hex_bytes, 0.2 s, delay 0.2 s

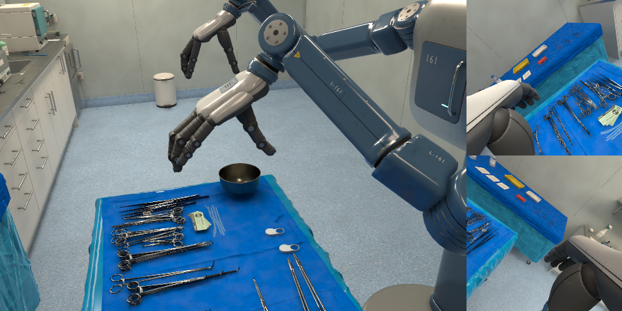R -82 329 1365, 0 100 0, -97 0 -22, 136, tips 21 -15 175, 30 148 177, 6 149 178, -18 150 173, -40 147 146. L -32 381 792, 0 100 0, 99 0 17, 136, tips 21 36 163, 30 -167 165, 6 -167 167, -18 -168 161, -40 -159 137. Camera 655, -1 43 90, 100 3 0

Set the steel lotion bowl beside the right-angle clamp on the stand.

800800800800800800000800800800800800800800800800800800800800800800A2A8808A880781C8660008027E18147FF8198138018248168018268187FE81A811
